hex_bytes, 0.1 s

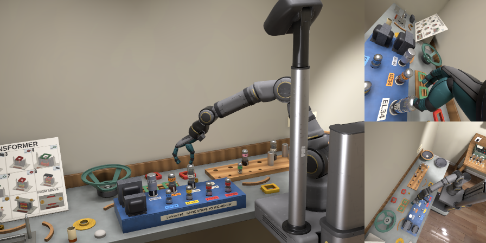R -25 625 1593, 2 100 -1, -94 2 33, 39, tips 12 14 104, 18 66 106, 3 66 106. Base. Camera 793, -2 28 96, 100 5 0

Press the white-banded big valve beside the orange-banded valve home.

7A37CD79180080080052E8017EF7F6800800800800800800800800800
